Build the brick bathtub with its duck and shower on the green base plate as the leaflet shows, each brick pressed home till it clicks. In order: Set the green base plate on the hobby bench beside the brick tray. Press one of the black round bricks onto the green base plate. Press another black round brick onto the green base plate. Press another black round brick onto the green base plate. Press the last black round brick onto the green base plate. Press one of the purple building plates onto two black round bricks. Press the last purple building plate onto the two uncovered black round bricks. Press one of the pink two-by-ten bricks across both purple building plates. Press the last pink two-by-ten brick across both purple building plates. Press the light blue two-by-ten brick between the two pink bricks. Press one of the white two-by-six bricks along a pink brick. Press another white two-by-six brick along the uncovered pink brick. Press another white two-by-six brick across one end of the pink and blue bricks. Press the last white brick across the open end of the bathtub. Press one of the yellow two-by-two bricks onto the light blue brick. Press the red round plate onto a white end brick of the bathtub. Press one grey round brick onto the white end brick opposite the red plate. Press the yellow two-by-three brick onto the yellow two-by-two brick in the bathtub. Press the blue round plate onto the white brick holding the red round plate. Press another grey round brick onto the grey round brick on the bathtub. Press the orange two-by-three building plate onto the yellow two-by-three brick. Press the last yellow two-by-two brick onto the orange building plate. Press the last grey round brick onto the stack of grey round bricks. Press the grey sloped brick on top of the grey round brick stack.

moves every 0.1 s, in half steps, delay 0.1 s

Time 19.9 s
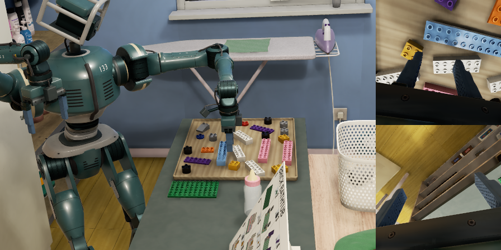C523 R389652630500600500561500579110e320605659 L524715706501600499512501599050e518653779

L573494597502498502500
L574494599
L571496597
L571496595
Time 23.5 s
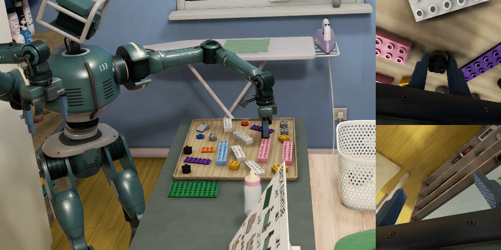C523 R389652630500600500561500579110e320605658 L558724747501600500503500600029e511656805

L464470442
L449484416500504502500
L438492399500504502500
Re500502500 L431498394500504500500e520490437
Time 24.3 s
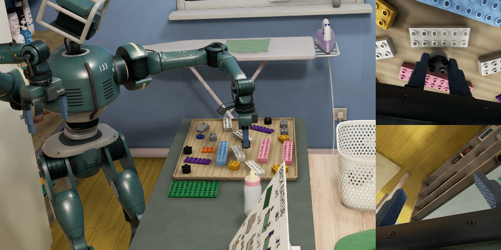C523 R389652630500600500561500579110e320605658 L535718711501600500508500600030e517654786

L433500394500504500500
L433498392500504500500
L433498392500504500500e488496397
L431498394498504500500e480490398
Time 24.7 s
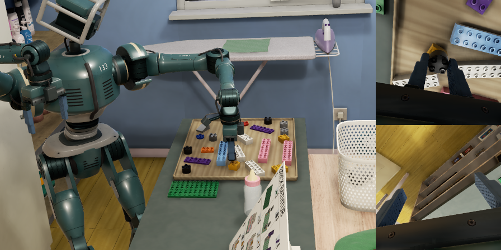C523 R389652630500600500561500579110e320605658 L521718688501600501510499599030e517654766

Re500500500 L434500398498504500500e475496400
L446506412
L459514433500502500500
L474528459
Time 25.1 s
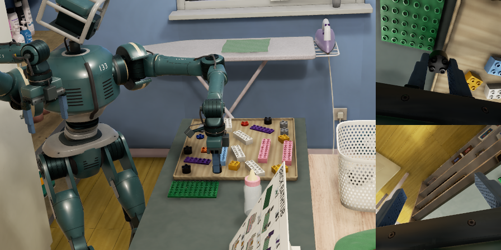C523 R389652630500600500561500579110e320605659 L508719668500600500512500599030e512653745

L487530476
L495522491
hold
hold
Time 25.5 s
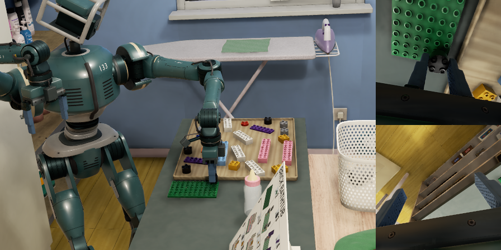C523 R389652630500600500561500579110e320605658 L505724664500600500513500599030e509656738

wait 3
L502504500
L504508499500502498500
L504512499
L500512500
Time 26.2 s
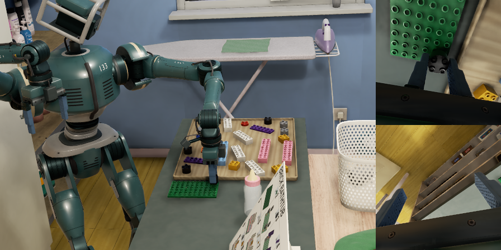C523 R389652630500600500561500579110e320605658 L505724664501600500514500599030e509656738

L500514500
L502518500
L502524502
L502526502502500502500
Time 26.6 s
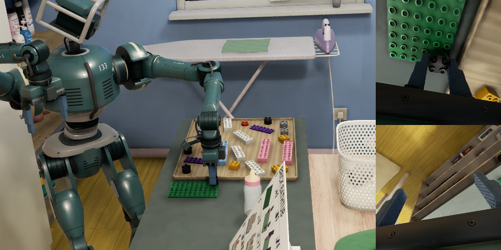C523 R389652630500600500561500579110e320605658 L505726664501600500514500599030e509657738

hold
hold
hold
L500512502500500500500
L500502500
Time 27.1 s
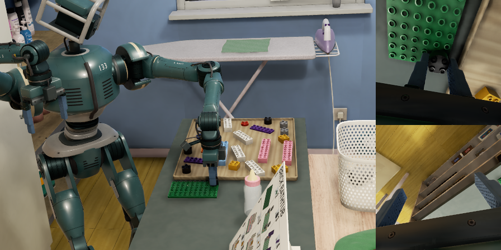C523 R389652630500600500561500579110e320605658 L505726664501600500514500599030e509658738

L500500498
L500500498500500500511
hold
hold
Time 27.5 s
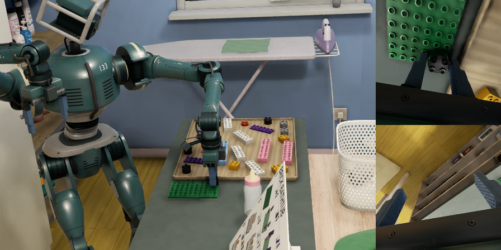C523 R389652630500600500561500579110e320605658 L505726663501600500514500599040e509658738

hold
L500496502
L498474502
L497452508
L486444534
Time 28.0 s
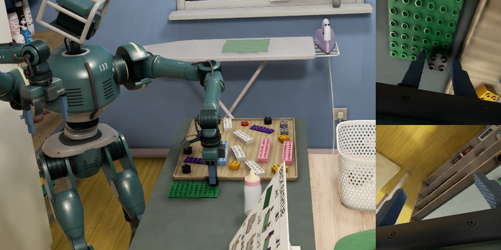C523 R389652630500600500561500579110e320605658 L505723664501600500514500599041e509657738

L474454566500498502509
L464470596
L459486614
L454494623500498500500e522488604
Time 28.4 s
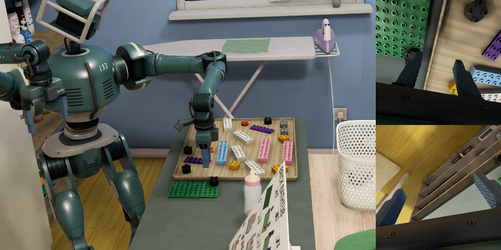C523 R389652630500600500561500579110e320605658 L499714679501600499513500599050e514652750

L452496623
L452496625502498502500
L454496623
L458498610502498502500
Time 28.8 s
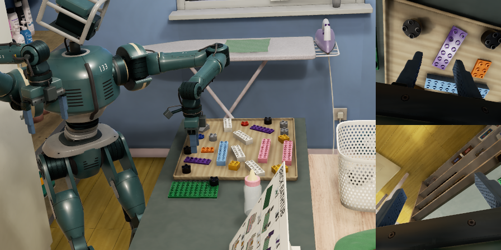C523 R389652630500600500561500579110e320605659 L490713705501600499512501599050e518651773

L464502594
L473512568502498502500
L480518549
L489514526
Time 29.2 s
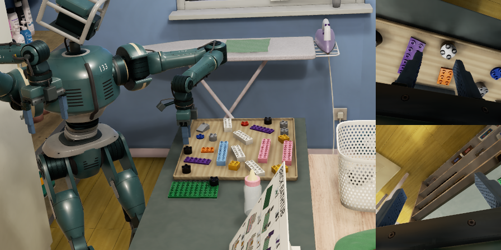C523 R389652630500600500561500579110e320605659 L483714722501600500511500599050e516653790

hold
hold
hold
hold
hold
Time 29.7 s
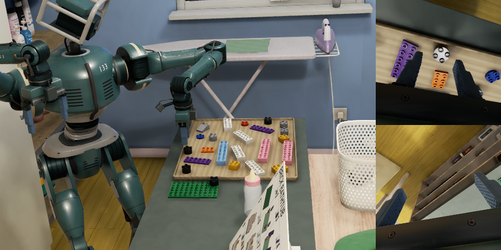C523 R389652630500600500561500579110e320605659 L483716725500600500511500599050e515654792

L502502502
hold
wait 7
L499494504
L499490510
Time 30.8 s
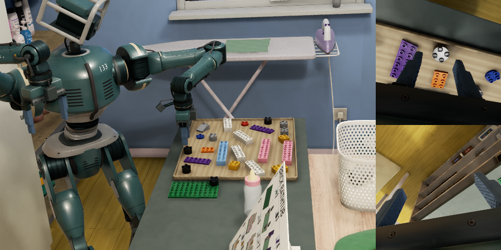C523 R389652630500600500561500579110e320605659 L483716725500600500511500599050e515654793

L499498508
L499508504
L500510502
hold
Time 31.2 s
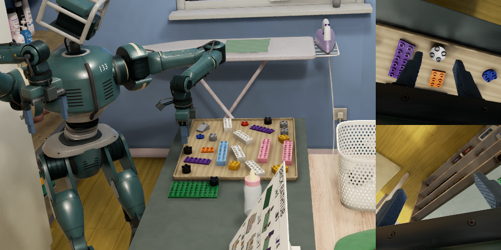C523 R389652630500600500561500579110e320605659 L483715726500600500511500599050e515654794

hold
hold
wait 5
L500494500
L500492500498500500500
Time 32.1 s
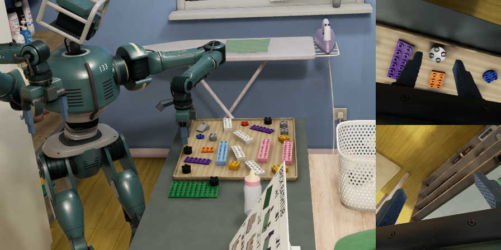C523 R389652630500600500561500579110e320605659 L483716726500600500511500599050e515654794

L500498500
L500508500
L500510500
hold
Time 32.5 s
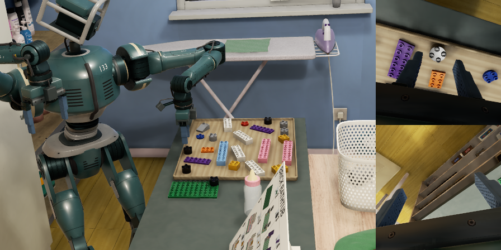C523 R389652630500600500561500579110e320605659 L483716726500600499511501599050e515654795

hold
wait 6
L502494500500502500500
L502490500
L502498500
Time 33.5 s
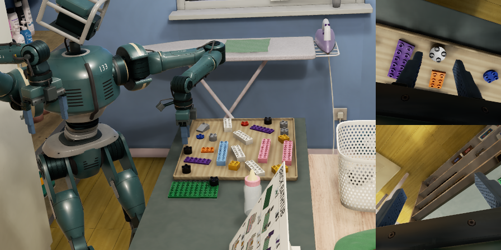C523 R389652630500600500561500579110e320605659 L483716726500600499511501599050e515654795

L500510500
L500510500
L500504500
hold
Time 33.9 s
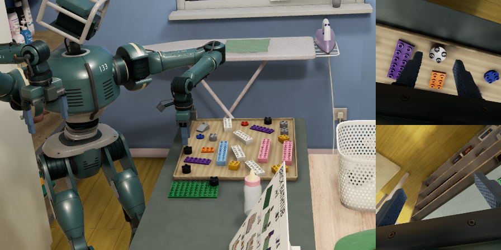C523 R389652630500600500561500579110e320605659 L483717726500600499511501599050e515655795

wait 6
L502494500
L502490498502500500500
L500498498
L500510500
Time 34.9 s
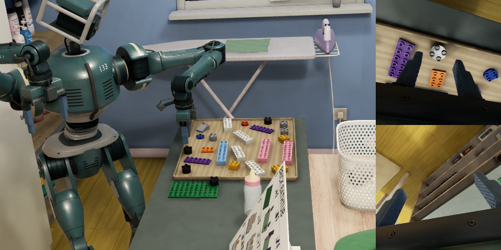C523 R389652630500600500561500579110e320605659 L483715726500600500511500599050e515654795

hold
L500504500
hold
hold
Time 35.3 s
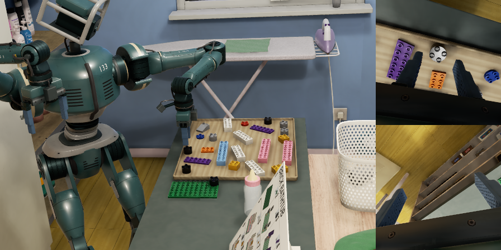C523 R389652630500600500561500579110e320605659 L483717726500600500511500599050e515655794

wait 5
L500494500
L502490500500502500500
L502498500
L500508500
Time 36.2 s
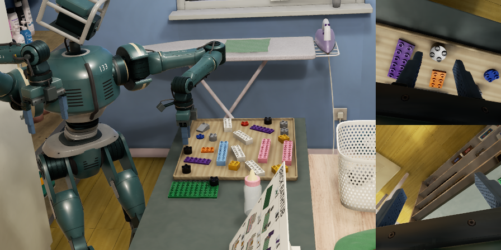C523 R389652630500600500561500579110e320605659 L483716726500600500512500599050e515655794

L500510500
hold
hold
hold
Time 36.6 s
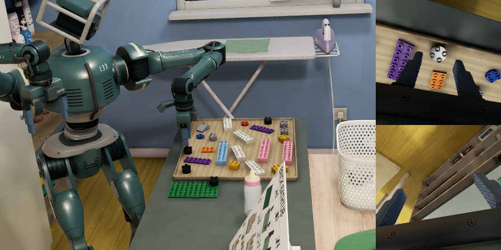C523 R389652630500600500561500579110e320605659 L483717726500600500512500599050e515655794

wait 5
L500492500500492500500
L502488502500486500500
L502496502498486500500
L500508500498490500500e498496502
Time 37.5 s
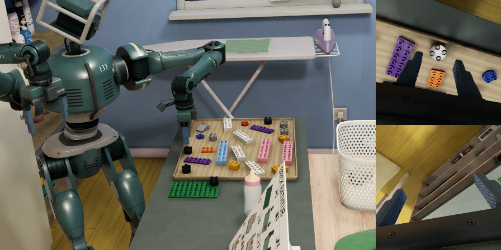C523 R389652630500600500561500579110e320605659 L484716726500600500506500600050e515655795

L500510500500494500500e498492498
Le502496498
hold
hold
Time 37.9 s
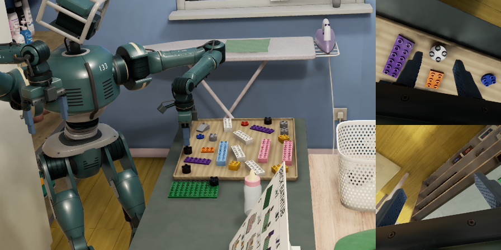C523 R389652630500600500561500579110e320605658 L484717726500600500502500600050e515654795

hold
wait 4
L500518500
L500534498
L500546498
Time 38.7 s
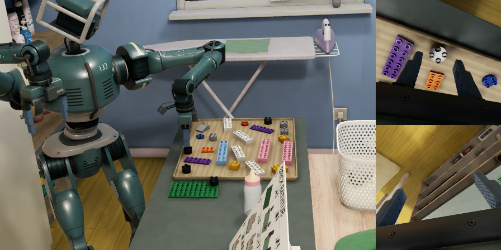C523 R389652630500600500561500579110e320605658 L484720726500600500502500600050e515654795

L500546500
L500530502
hold
hold
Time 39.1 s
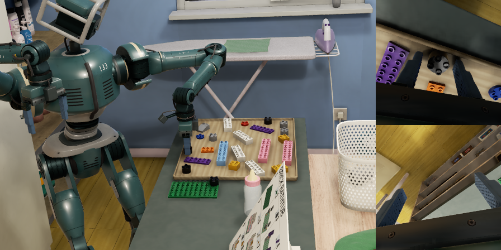C523 R389652630500600500561500579110e320605658 L484727726500600500502500600050e515656793

L500498500500500500469
hold
L500500500
hold
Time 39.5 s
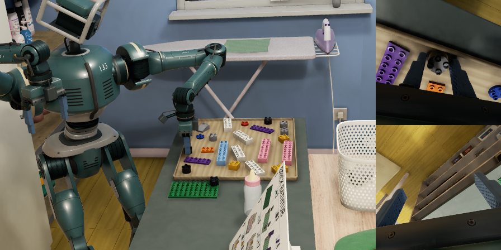C523 R389652630500600500561500579110e320605658 L484727726500600500502500600034e515656793

hold
hold
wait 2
L499482492
L497464480500496500500
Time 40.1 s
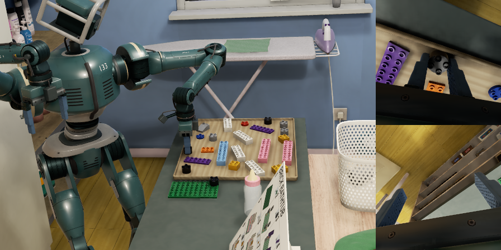C523 R389652630500600500561500579110e320605658 L484727726500600500502500600030e515656793

L492462457500492500500
L489470431500486500500
L485482403500480500500e512484392
L481490386500476500500
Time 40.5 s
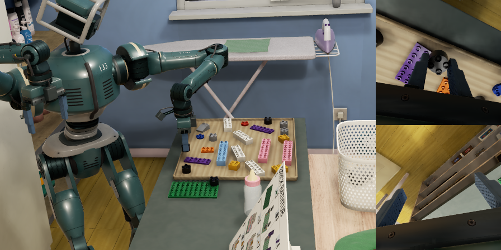C523 R389652630500600500561500579110e320605658 L482719715500600500495500600030e517655784

L480492378498476500500
L479492376498476500500
L479492376498474500500
L480496380498476498500
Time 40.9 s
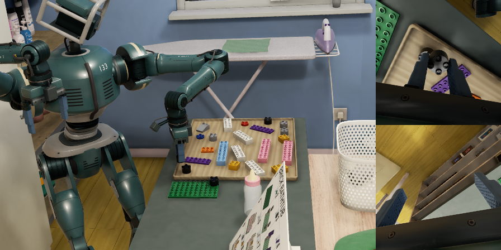C523 R389652630500600500561500579110e320605658 L477718690500600500477500597030e516652758

L485506399498480498500
L488518425498484500500
L494528454498490500500
L499534476
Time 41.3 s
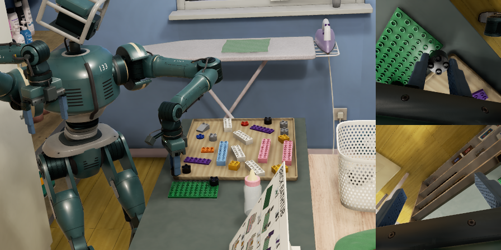C523 R389652630500600500561500579110e320605659 L474720670500600500464500593030e509654738

L501524490500498500500
hold
hold
hold
L502502498
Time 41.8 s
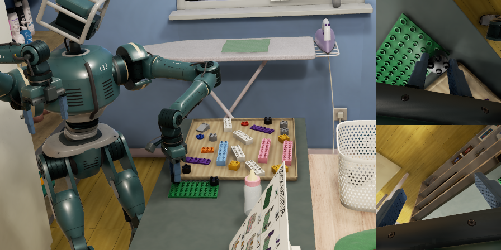C523 R389652630500600500561500579110e320605658 L473724668500600500462500593030e508656735

L501504494500498498500
L499508496
L500510498500498500500e500496500
L500514502
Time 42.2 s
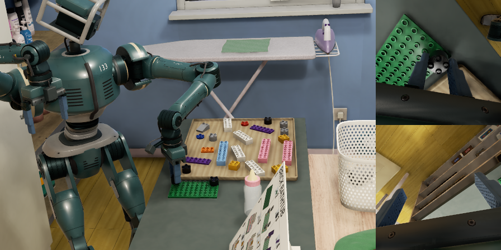C523 R389652630500600500561500579110e320605658 L474725667501600500462501592030e507657734

L500516502
L501520504
L503524504502500500500
hold
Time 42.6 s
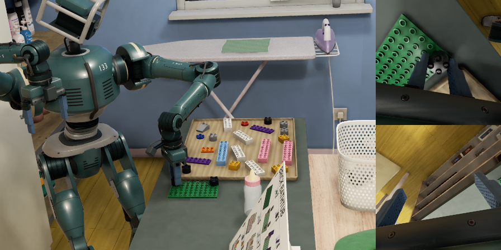C523 R389652630500600500561500579110e320605658 L474726667500600499461501592030e507657734

L501520504
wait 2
L500510502
L500502502500500500500
L500500502
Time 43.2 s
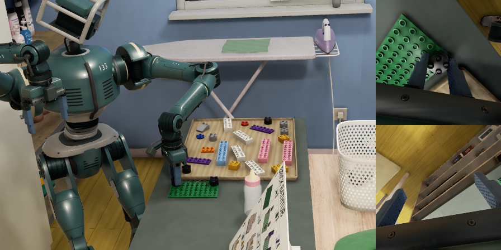C523 R389652630500600500561500579110e320605658 L474727667500600499461501592030e507657734

L500500500500500500510
hold
hold
hold
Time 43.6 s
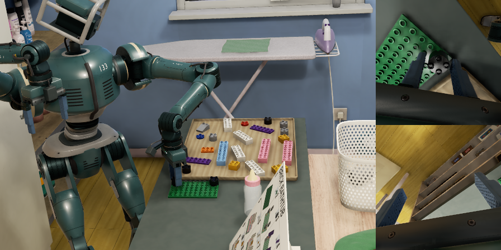C523 R389652630500600500561500579110e320605658 L474727667500600499461501592040e507657734

L500494500
L502474502
L505452509
L512446533500496500500
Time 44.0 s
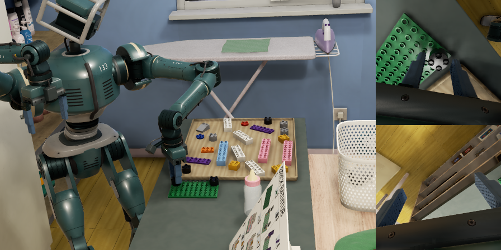C523 R389652630500600500561500579110e320605658 L474723668500600499461501592040e507656735

L522452560500492500509
L532470576500490500500
L533488578502490502500
L527506565502492502500
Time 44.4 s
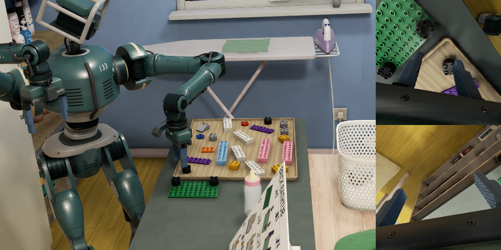C523 R389652630500600500561500579110e320605658 L479715680500600499456501590049e513651746

L518516546
L509514525500498500500
L503506510
hold
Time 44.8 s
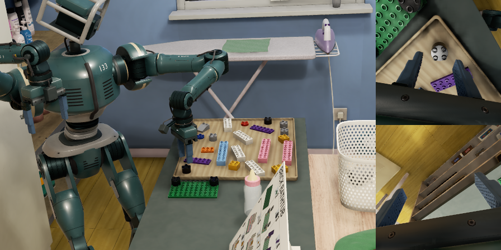C523 R389652630500600500561500579110e320605658 L483717689500600499453501588049e516652757

hold
L500520500502494500500
L498540502502490498500
L498550502
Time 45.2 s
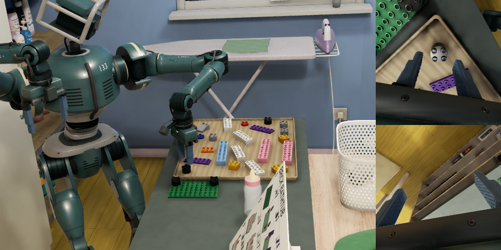C523 R389652630500600500561500579110e320605658 L483719689500600500451500587049e516653757

L498546500
L500530500
hold
hold
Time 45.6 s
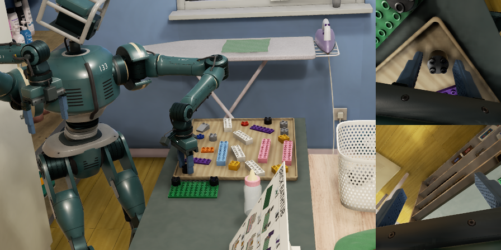C523 R389652630500600500561500579110e320605658 L482727689501600500449500586049e516657755

L502500500498500500469
hold
L500500500500500500500
hold
